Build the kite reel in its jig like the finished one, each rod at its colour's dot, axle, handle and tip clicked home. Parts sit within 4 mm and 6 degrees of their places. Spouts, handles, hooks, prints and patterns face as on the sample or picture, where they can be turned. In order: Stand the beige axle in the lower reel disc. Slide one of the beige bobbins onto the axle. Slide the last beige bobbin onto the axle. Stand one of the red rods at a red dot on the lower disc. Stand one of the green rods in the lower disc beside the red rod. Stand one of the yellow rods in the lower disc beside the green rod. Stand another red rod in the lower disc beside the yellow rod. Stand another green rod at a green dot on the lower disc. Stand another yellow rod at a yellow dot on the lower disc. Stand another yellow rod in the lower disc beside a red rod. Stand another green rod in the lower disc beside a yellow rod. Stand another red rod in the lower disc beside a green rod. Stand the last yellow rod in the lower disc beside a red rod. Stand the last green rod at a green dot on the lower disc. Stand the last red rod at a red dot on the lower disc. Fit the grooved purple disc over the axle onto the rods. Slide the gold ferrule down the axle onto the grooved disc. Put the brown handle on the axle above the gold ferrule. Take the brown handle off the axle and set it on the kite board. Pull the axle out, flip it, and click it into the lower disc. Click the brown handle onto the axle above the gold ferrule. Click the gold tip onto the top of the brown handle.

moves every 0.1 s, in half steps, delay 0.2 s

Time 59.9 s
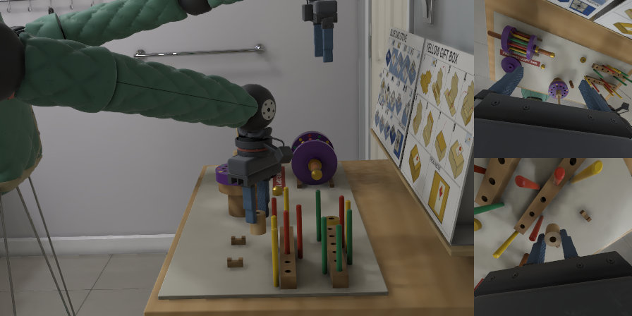C515 R503607544500600500437500423029e406517467 L548545621500600500502500400110e470505722

R490398553e524466521
R489404561e529464526
R488408569e535462530
R487416575e540458537
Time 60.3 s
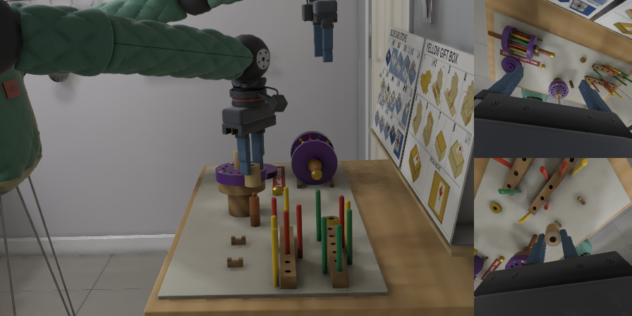C515 R501585553500600500437500423029e408509470 L548546621500600500502500400110e470505722

R486422581
R487428587
R487436593e552462551
R488442599e556458557
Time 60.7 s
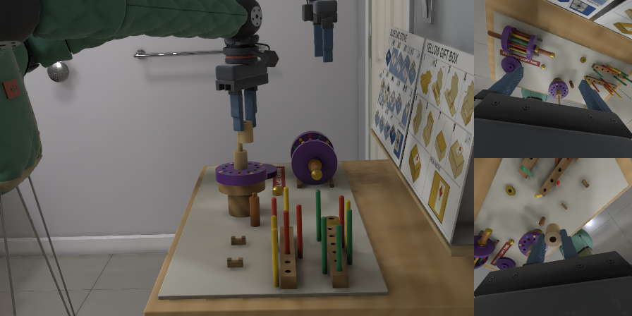C515 R499568569500600500437500423029e415500477 L548546621500600500502500400110e470505722

R490452600e557462561
R492466598e559470564
R495482590e555478561
R497500562
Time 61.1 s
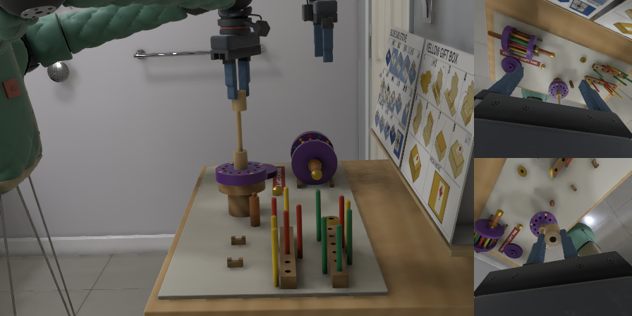C515 R497557590500600500437500423029e425490489 L548546621500600500502500400110e471505721

R498512532
R497510510
hold
hold
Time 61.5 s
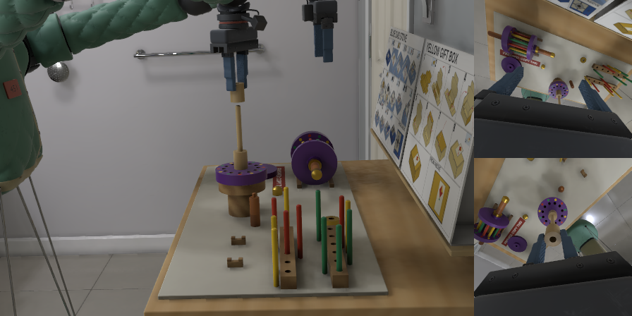C515 R497558601500600500437500423029e430489494 L548546621500600500502500400110e471505721

hold
R500500504
R500504504
R498508502
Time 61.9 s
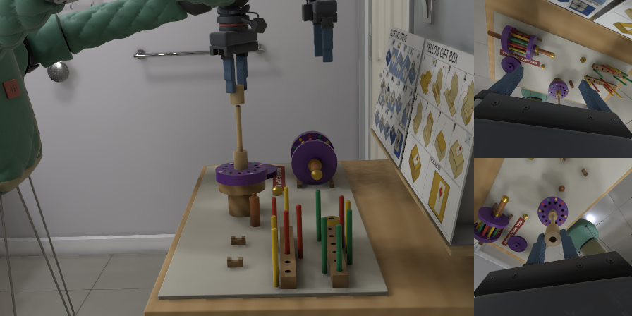C515 R497558601500600500437500423029e430489494 L548545621500600500502500400110e470505721

R498512502
R498524502
R498540502
R498562502e520528504
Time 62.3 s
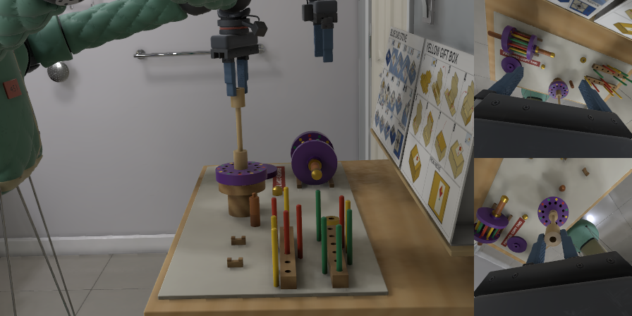C515 R497561601500600500437500423029e431491494 L548546621500600500502500400110e470505721

R498574504e523534507
R496578503e525538507
R496570502e523536507
R498548502
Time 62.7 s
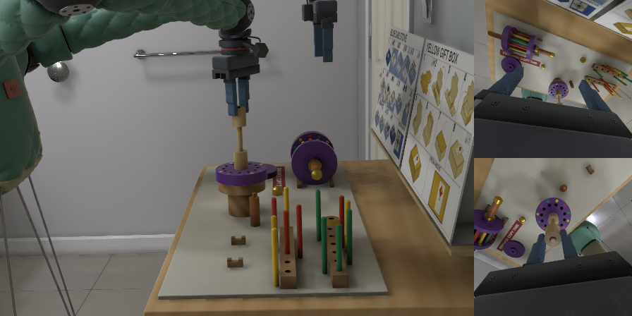C515 R497575601500600500437500423029e434496494 L548546621500600500502500400110e470505721

R498528502
R498510504
hold
hold
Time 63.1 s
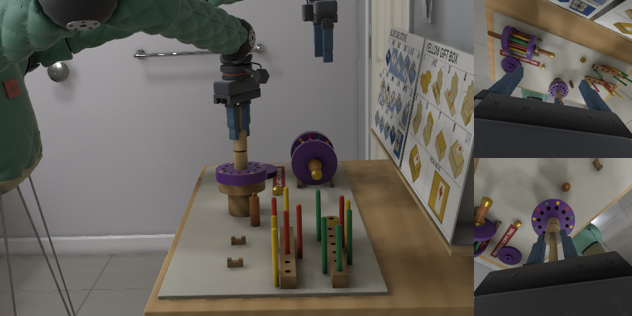C515 R497585601500600500437500423029e436499494 L548546621500600500502500400110e470505721

hold
R498498502500500500516
hold
hold
hold
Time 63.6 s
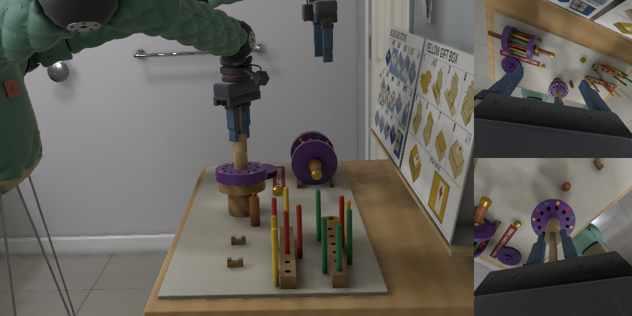C515 R497585601500600500437500423031e436500494 L548546621500600500502500400110e471505721

R498496502
hold
R498488502
R498476502
R505464493
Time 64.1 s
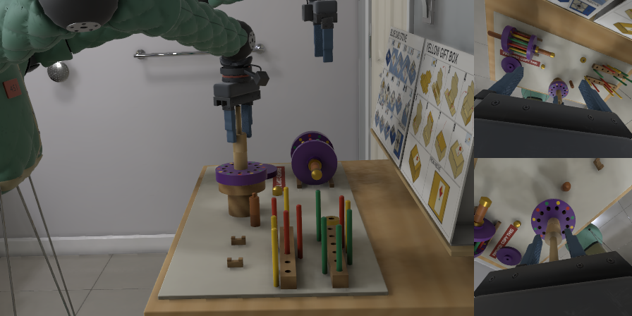C515 R497585601500600500437500423045e436499494 L548546621500600500502500400110e470505721

R515462476
R528476455500498500500e488506484
R540496432500494500500e485518478
R545514415500490500480e482532470
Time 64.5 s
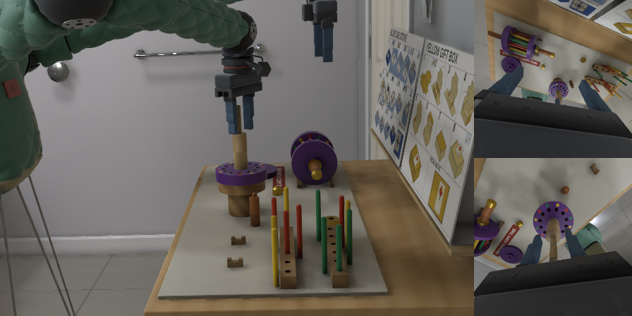C515 R499579597500600500437500422045e432498491 L548545621500600500502500400110e471505721

R539526408500490500500e482536470
R533530407500490500500e480534469
R528534405498490500500
R519534406498490498500
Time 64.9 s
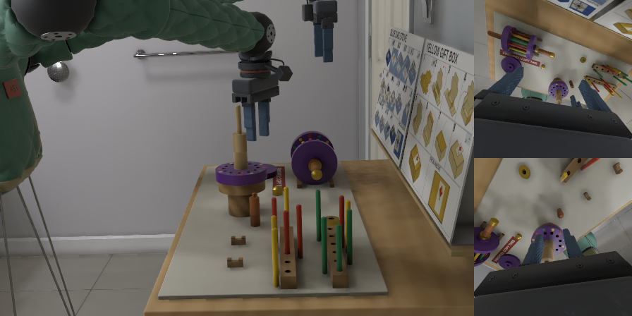C515 R509583579500600501442500418025e426504483 L548546621500600500502500400110e470505721

R514534403498490498500
R504534404500490500500e471532470
R495536409500492500500e467528470
R491532428
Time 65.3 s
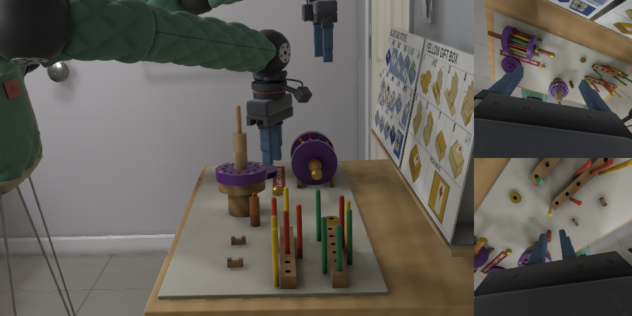C515 R513591558500600500449500414025e417511475 L548545621500600500502500400110e470505722

R489526458
R492516481
hold
hold
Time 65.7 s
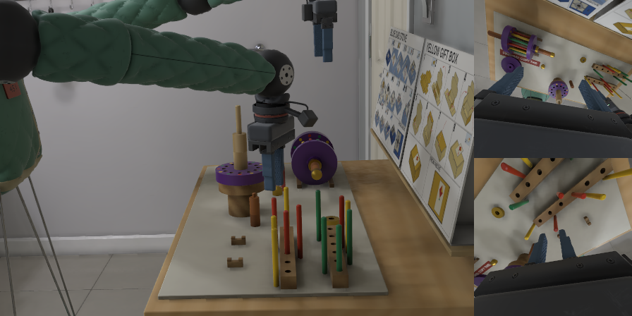C515 R511598544500600501451501413025e411515470 L548545621500600500502500400110e470505722

hold
hold
hold
R498510502
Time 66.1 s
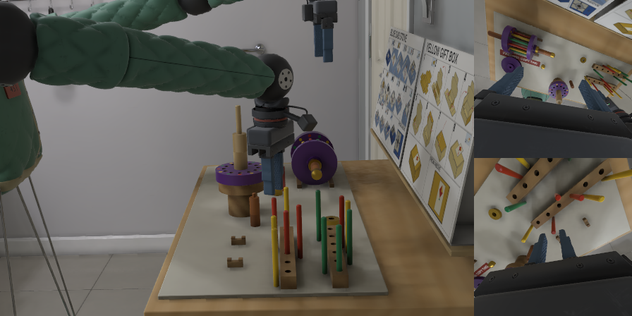C515 R511599544500600500451500413025e411515470 L548546621500600500502500400110e470505722

R498524502
R498532502
R498530502
R498516502
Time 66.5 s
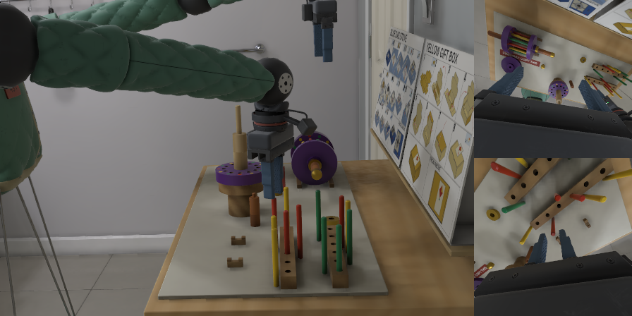C515 R511602544500600500451500413025e412517470 L548545621500600500502500400110e470505722

hold
R498496502
R498496502500500500475
hold
hold
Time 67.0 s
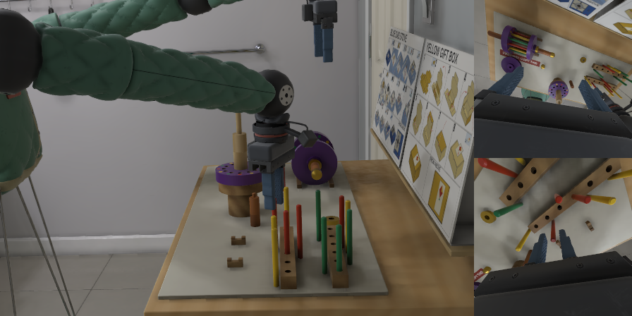C515 R511606544500600500451500413025e412518470 L548545621500600500502500400110e470505722

hold
hold
hold
R498490502
R498474502e511488509
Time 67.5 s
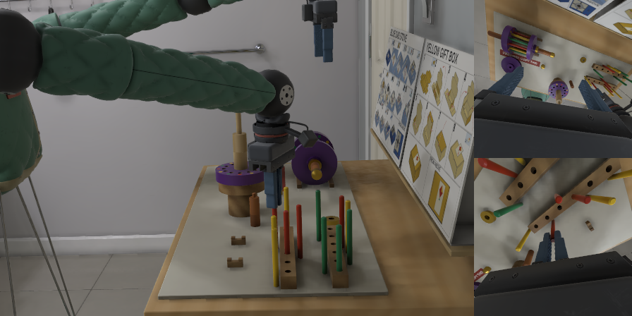C515 R511606544500600500451500413008e412518470 L548546621500600500502500400110e470505722

R496450503
R495424505
R485416520500498500500
R471420543500496500500
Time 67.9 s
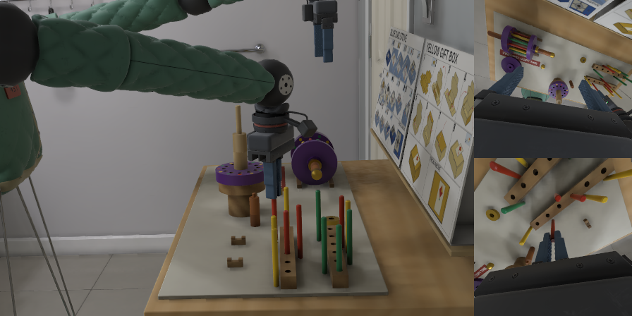C515 R511597544500600500451500413008e411515470 L548546621500600500502500400110e470505722

R458436565498494500500e516474516
R450450581500492500500e522472521
R447460590500490502500
R448468594500492502500
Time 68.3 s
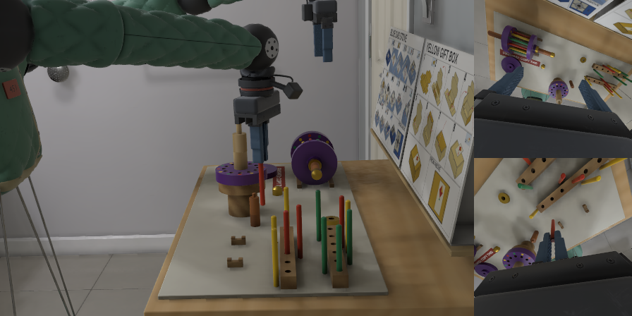C515 R503583556501600500454500411008e411509471 L548545621500600500502500400110e470505722

R450474597500492500500e542476535
R452476599500492500500
R455472603500492500500
R463472604502492500500e556476553
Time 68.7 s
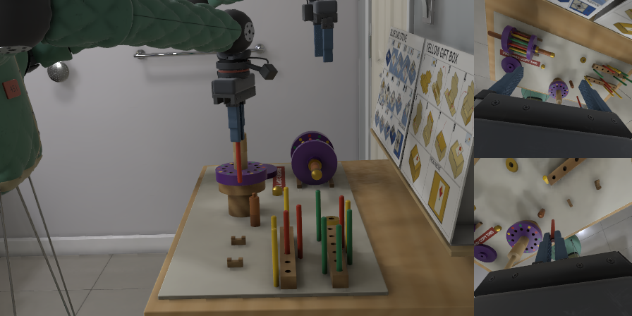C515 R493578577500600500460500408008e417503477 L548546621500600500502500400110e470505722

R473470606502490500500e561470562
R487468607500490500500e568472571
R506470597500492500500e568478573
R527478574500494500500e558486568
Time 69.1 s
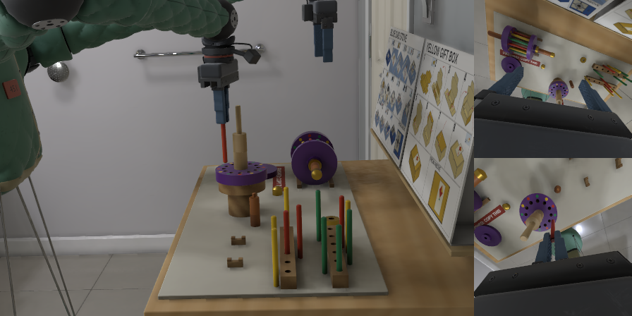C515 R488572599500600500466500406008e429496490 L548545621500600500502500400110e470505721

R540494549502494500500e548500552
R541524525
R531540508
R514540502500498498500
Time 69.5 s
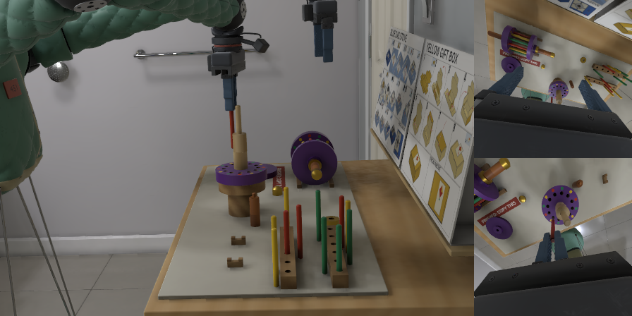C515 R496572610500600500470500405008e438494500 L548546621500600500502500400110e471505721

R504526502
R498510504
hold
hold
